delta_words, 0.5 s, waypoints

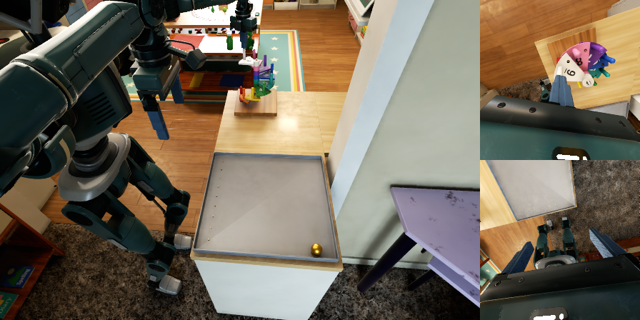R -160 332 441, 0 100 0, -10 0 -100, 110. L -4 515 1183, -1 100 0, 82 1 -58, 0. Base. Camera 801, -3 74 68, 100 4 0

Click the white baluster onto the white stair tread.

R right 3 away 2 tipaway 0 L right 2 up 10 tipaway 0 open 20 B500500500
